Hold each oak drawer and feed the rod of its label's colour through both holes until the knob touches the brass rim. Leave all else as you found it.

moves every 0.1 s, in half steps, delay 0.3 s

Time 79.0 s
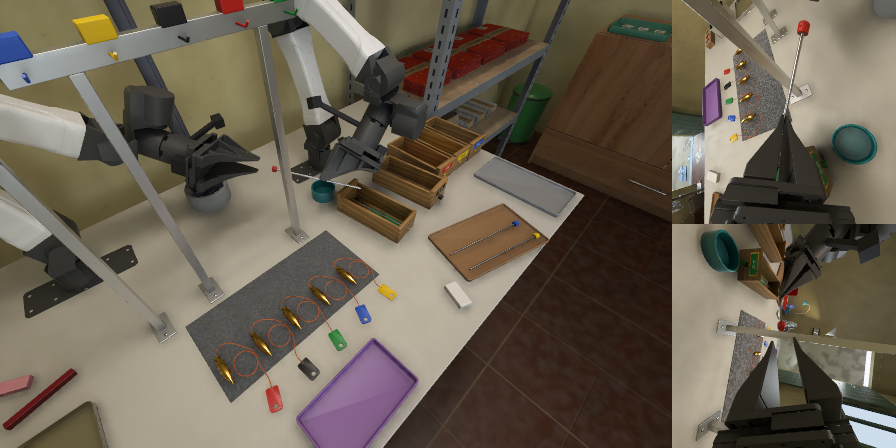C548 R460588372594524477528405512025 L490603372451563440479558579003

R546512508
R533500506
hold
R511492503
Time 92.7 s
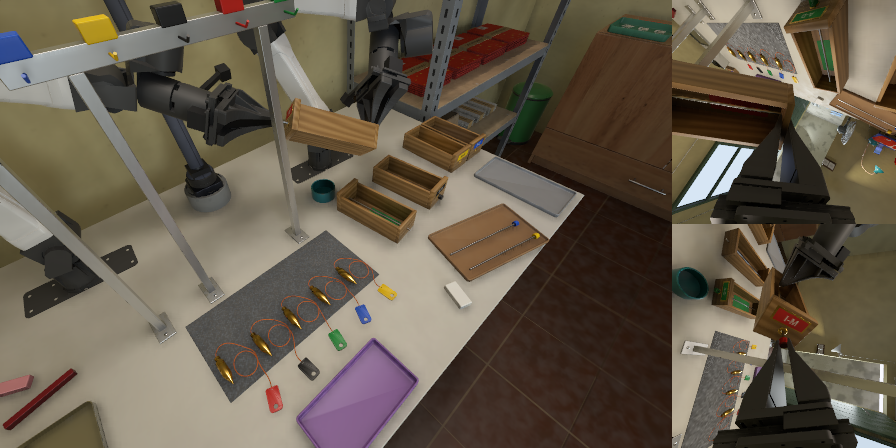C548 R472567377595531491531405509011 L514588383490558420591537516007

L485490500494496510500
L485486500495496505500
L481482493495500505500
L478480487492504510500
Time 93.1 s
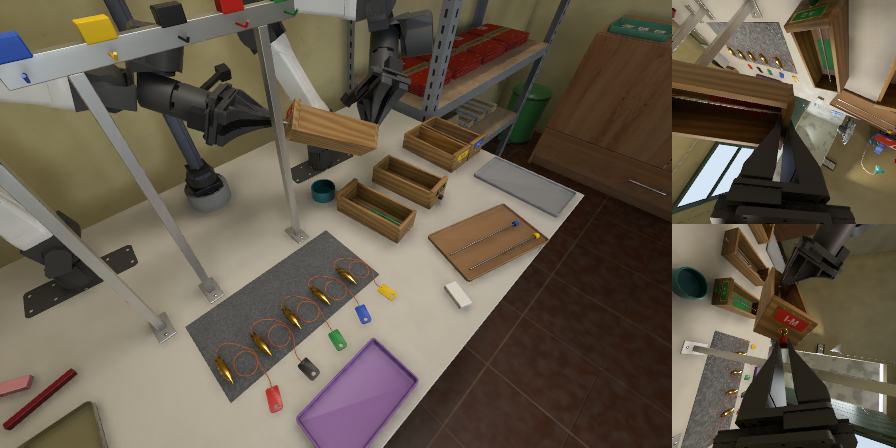C548 R472567377595531491531405509011 L515588383490558419591537516007

L474486489494504514500
L466492491493504519500
L465492495494502516500
L464492497498502515500
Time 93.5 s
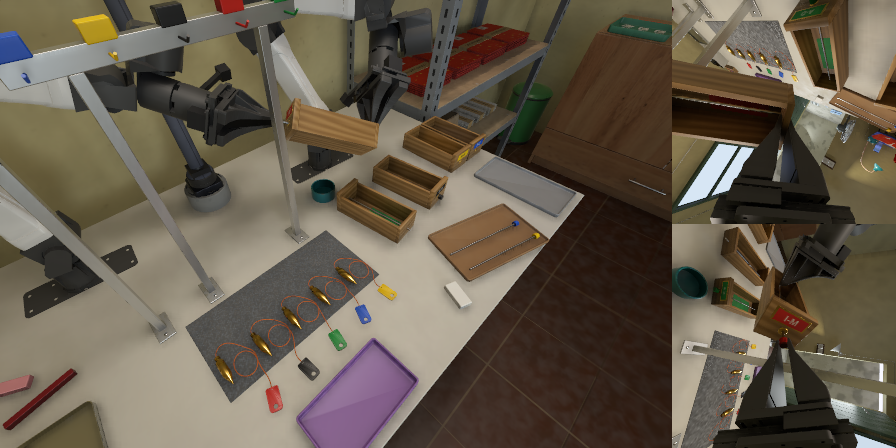C548 R472567377595530491531405509011 L515587383491558419592537516007

hold
hold
L466490497495500514500
hold
hold
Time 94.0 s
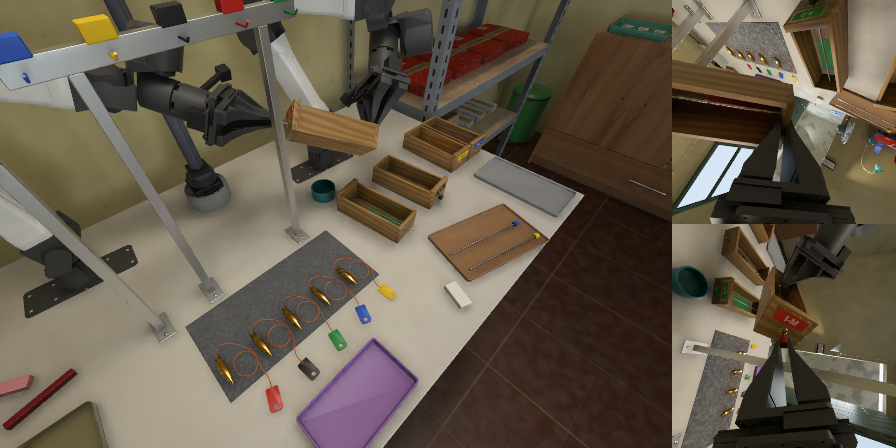C548 R472567377595531490532406509011 L514588383490559420592537516007

L480498495494502514500
L492504492493504512500
L489504491
L483498490495504512500
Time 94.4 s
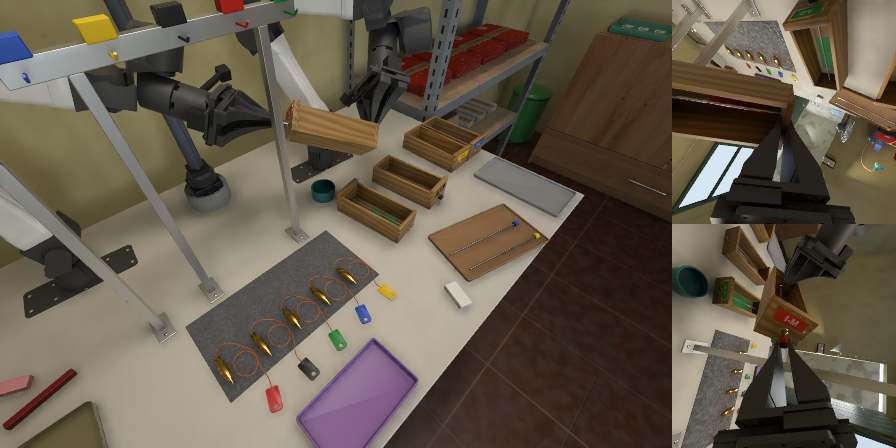C548 R472568377595531490532406510011 L515587383491558419592536516007

L479494491
L477494492
L481494497494500510500
L482494501496498509500
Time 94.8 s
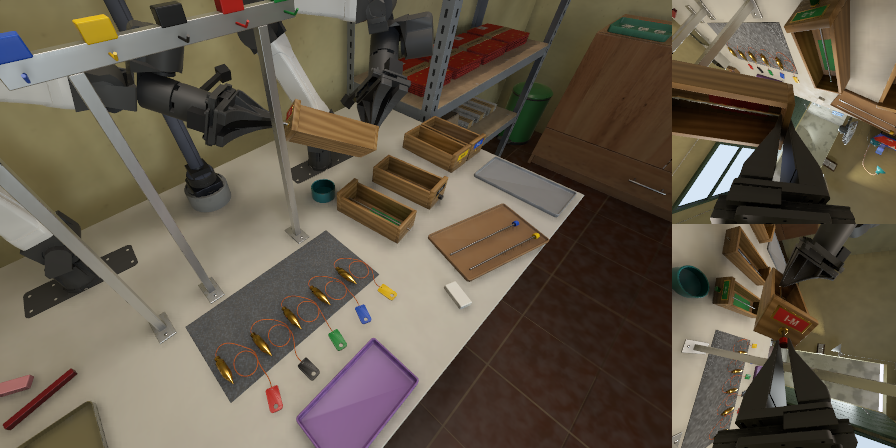C548 R472568377595531490532406510011 L514588383489558419592538515007

L484488500498498507500
L482482497497502505500
L481478493493502506500
L480478487492504508500
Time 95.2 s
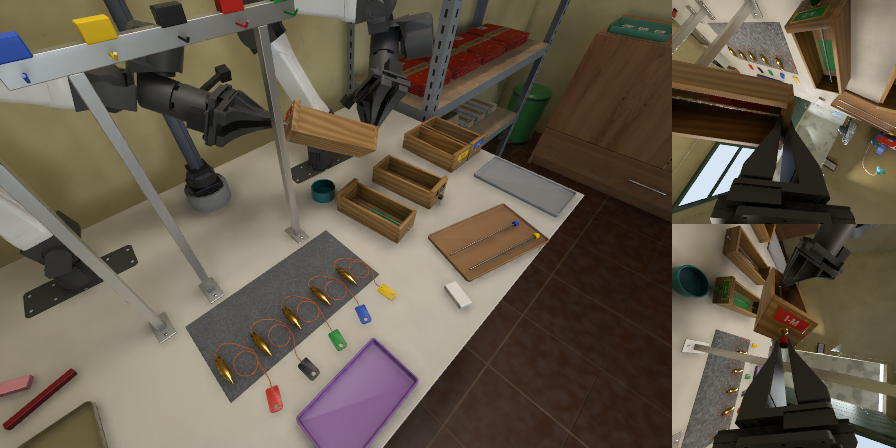C548 R472568377595531490532406510011 L514588383490558419591538515007

L476484490491502513500
L473486493492500515500
L474482497495498512500
L477478498496496509500
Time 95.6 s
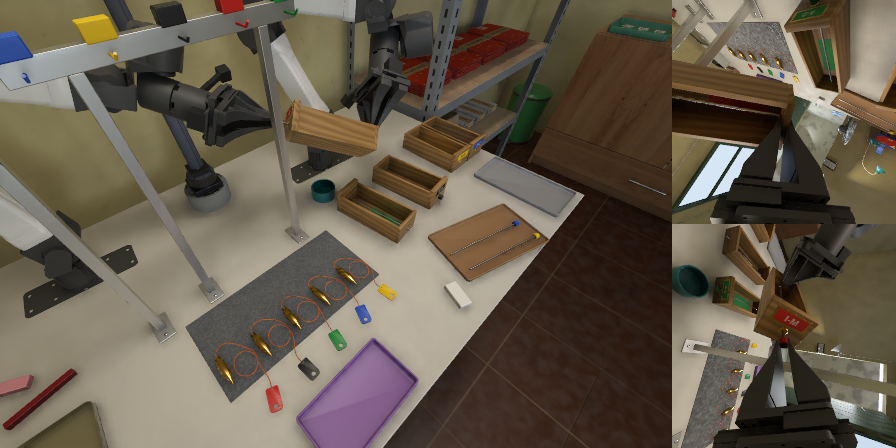C548 R472568377595531490532406510011 L514588383490558419592537515007

L474476495494500510500
L470476488491504513500
L468478488492504515500
L468478488
L468478490492504515500
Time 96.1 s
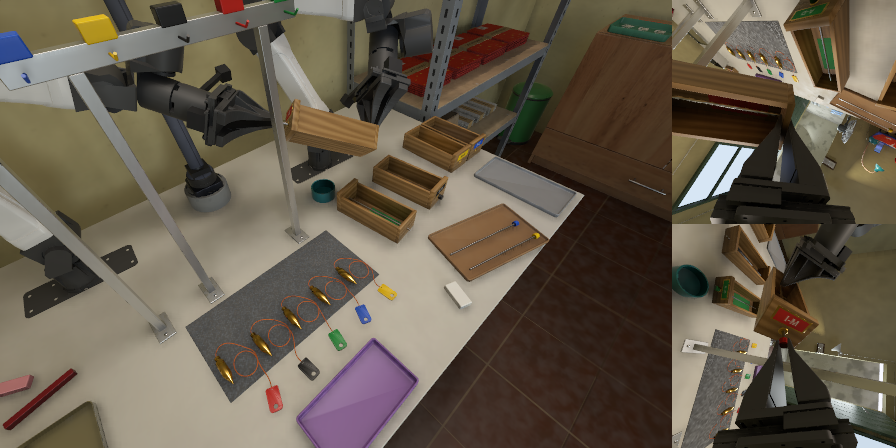C548 R472568377595531490532406510011 L514588383491558419592537516007

R503488503
hold
L471482491
L481490493491504513500
L490498494
L488498495492504510500
L482494495
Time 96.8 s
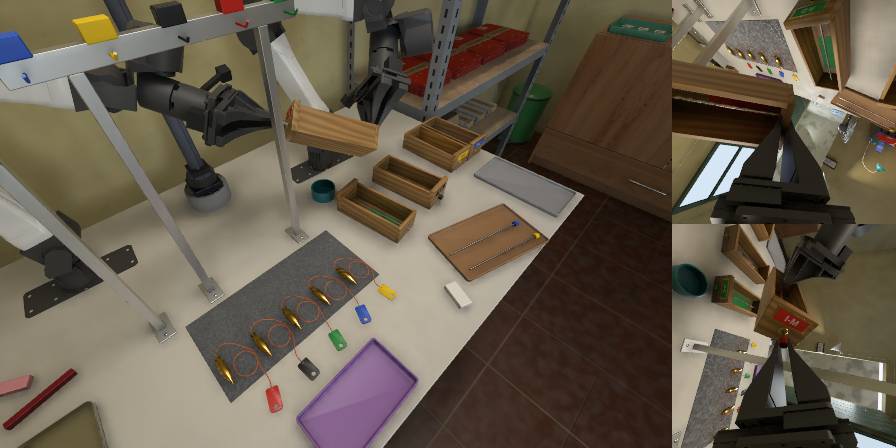C548 R472568376595531490532406510011 L515588382490558419592536515007

L479490491
L477488492492502510500
L480490495492500510500
L481490499493498512500
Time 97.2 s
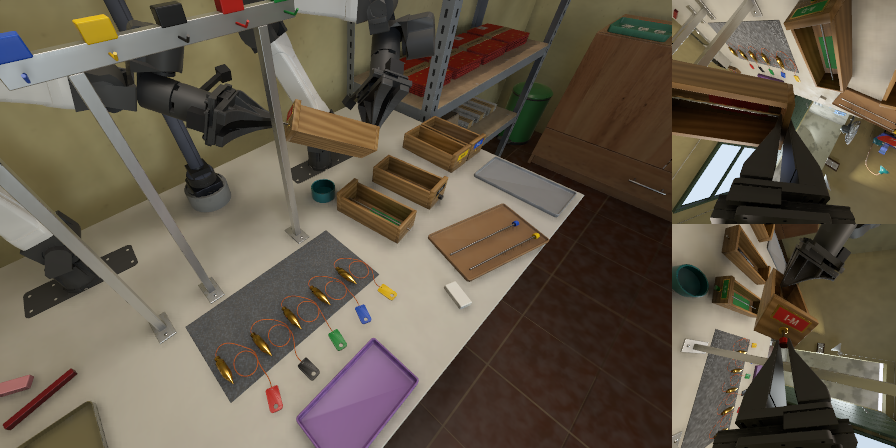C548 R472568377595531490532406510011 L515588382489557419592537513007

L484488500494496510500
L485484500495496505500
L488482493493500506500
L486482485491504507500
L477488486491506513500
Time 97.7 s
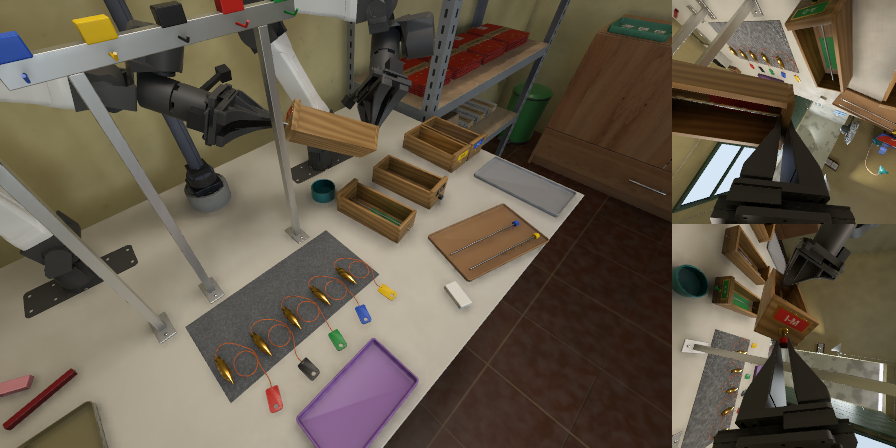C548 R472568377595531490532406510011 L515588382490557419592537514007

L472494487493504519500
L472494495497498518500
L473494501498496515500
L471492500
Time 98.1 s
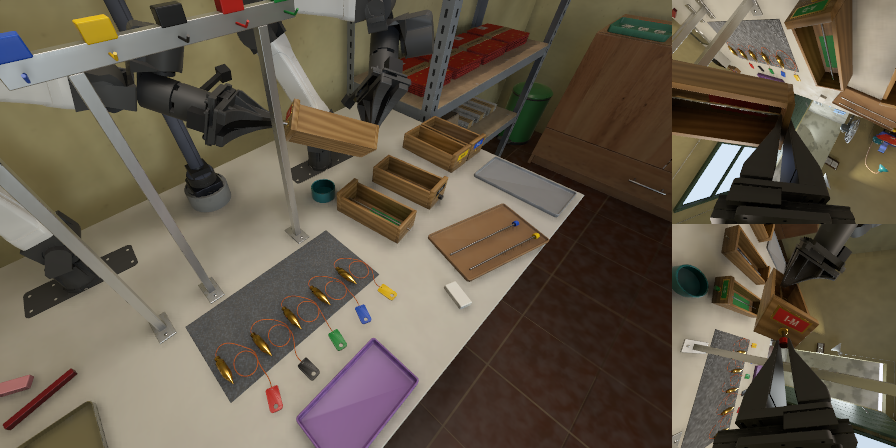C548 R472568377595531490532406510011 L515588382489557418592537513007

L470492496495500514500
L472492495495502514500
hold
hold
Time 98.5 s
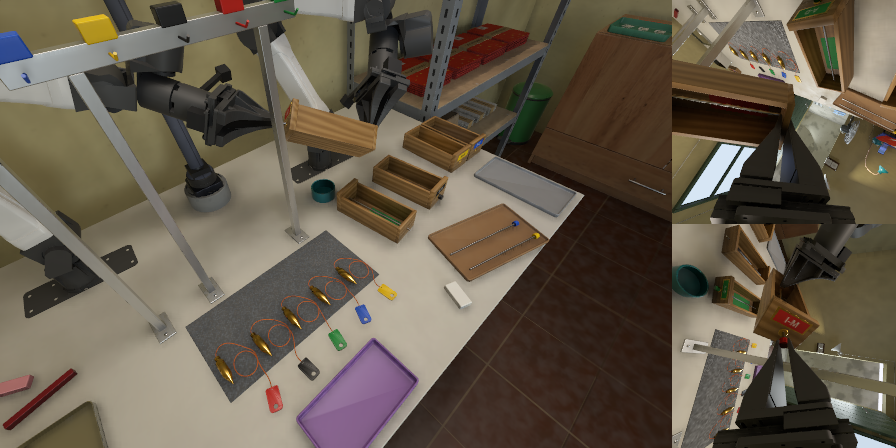C548 R472568377595531490532406510010 L514588382489557419592537514007

R514490505 L479490493495502512500
R522492506501500496500 L483488492494502510500
R529494509499500496500
R527494509
R521492507501498496500
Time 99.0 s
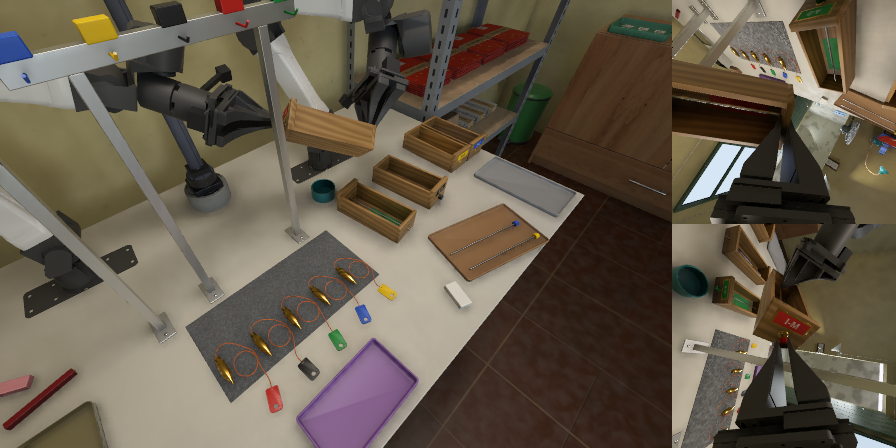C548 R473568377595531490532406510010 L513587382488557419592537513007

hold
hold
L480486495
hold
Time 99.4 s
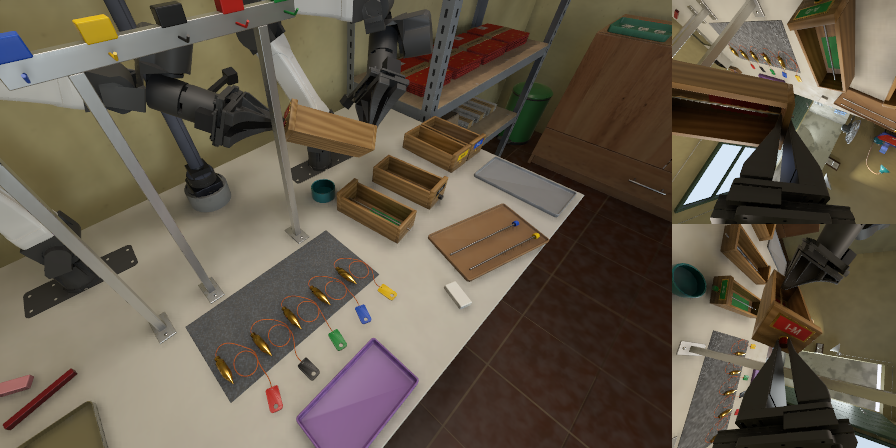C548 R475569377594531489532406512011 L514587382489557419592537513007

R514488506
R514488506503500495516 L482486495
R507492504501500498500 L488488495494500508500
R496494501502500499500 L492488494495500504500
R473490499500500500500 L494488493
R447484496 L498488494
R427476491500500500500 L514492505500492506500
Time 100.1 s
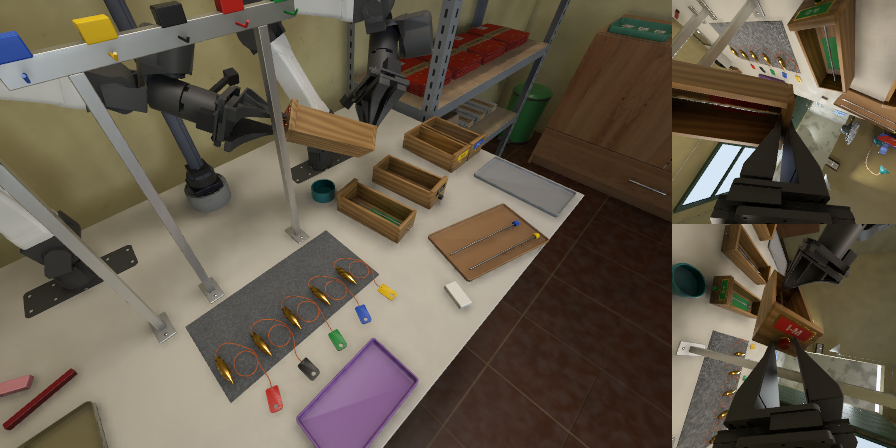C548 R475569377594531489532406512027 L514588382489557419592537514007

R422476486 L533496514505482511500
R427482485501500502500 L549500526514466519500
R438490486 L553500535521452523500
R458498491 L549502542523444525500
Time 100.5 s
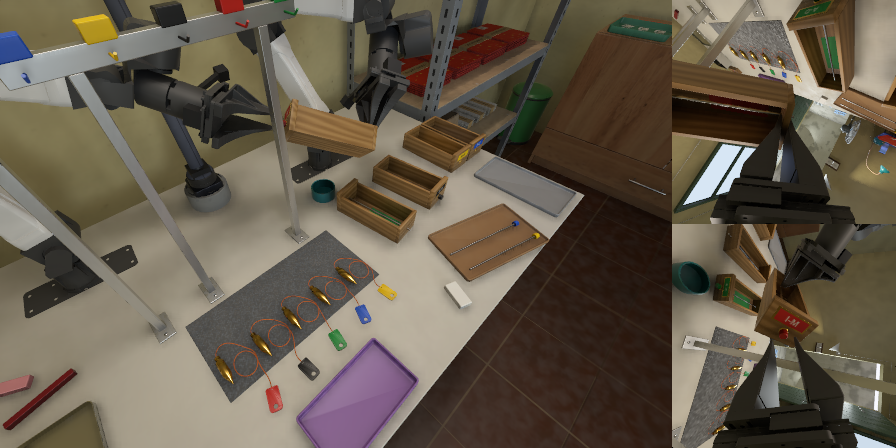C548 R469567377595531489532406512027 L514588382489557419592537514007

L546504547525442524500
L545506550524440527500
L541508551523438525500
L539508551523436523500
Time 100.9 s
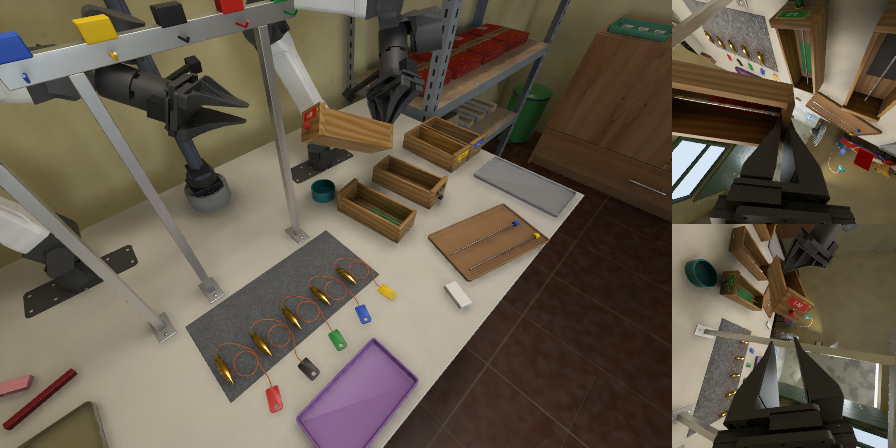C548 R459563375595531490532406511027 L523590389503568427579543544007

L537506552523436523500
L536508554521438523500
L534508557520438521500
L529510559520436519500
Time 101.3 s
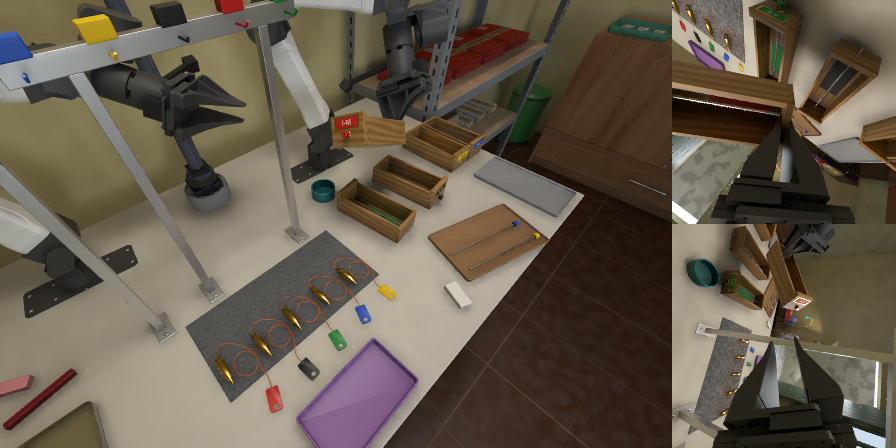C548 R459563375595531490532406511027 L528593398514580441556543571007

L527512559520436519500
L524514558522436519500
L526514557522438519500
L527514559521436517500
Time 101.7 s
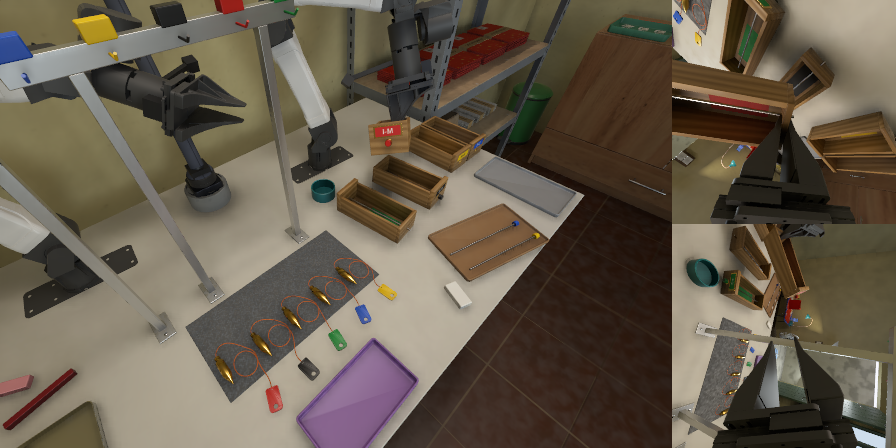C548 R459563375595531490532406511027 L533596410520591463515535592007

L527516561521436517500
L525516561521438515500
L525516560521442515500
L523514554520446511500
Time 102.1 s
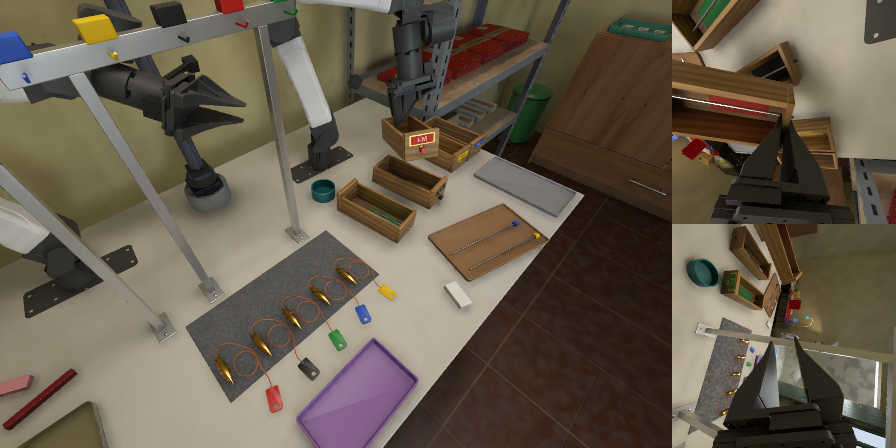C548 R459563375595531490532406511027 L535599419517597481482522596007

R493506496 L521514546517452510500
L518522535512462507500
L517530524509474504500
L514526513504484499500
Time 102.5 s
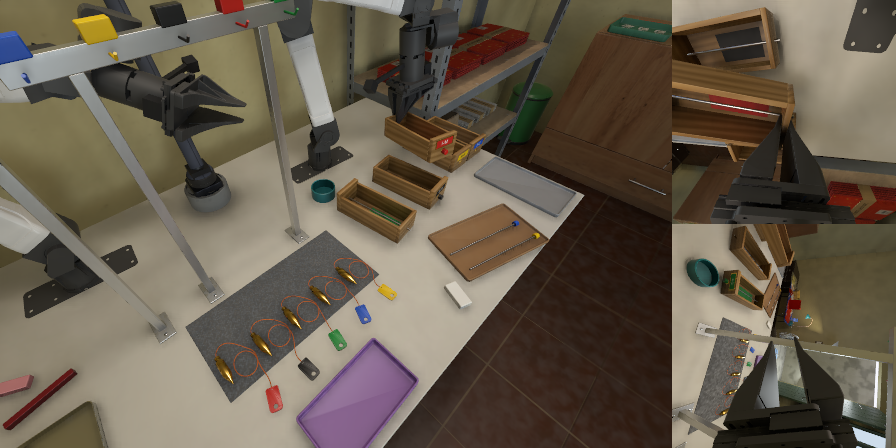C548 R459563375595531490532406511027 L537603429508600499449505586007

hold
hold
L504504499
L504506499
